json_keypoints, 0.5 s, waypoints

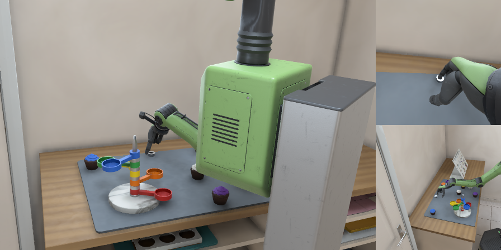R 652 -384 75, 29 16 -94, 55 -83 3, 34, tips 15 13 124, 15 80 126, 6 44 74, -10 40 66. Base. Camera -273 657 671, 55 -77 -34, -80 -59 5
{"arm": {"points": [616.7, -403.3, 188.2, 636.7, -361.2, 74.3, 666.7, -406.6, 75.8], "thumb": [14.9, 12.7, 124.2], "index": [15.3, 80.5, 125.7], "middle": [6.2, 43.6, 74.0], "ring": [-9.8, 40.1, 65.7]}, "base": [0.0, 0.0, 0.000]}

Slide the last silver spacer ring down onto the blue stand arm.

{"arm": {"points": [641.4, -467.3, 160.0, 675.6, -421.0, 51.2, 698.5, -470.7, 51.0], "thumb": [14.9, 12.8, 124.2], "index": [15.7, 80.8, 125.7], "middle": [6.2, 43.6, 74.1], "ring": [-9.8, 39.9, 65.7]}}
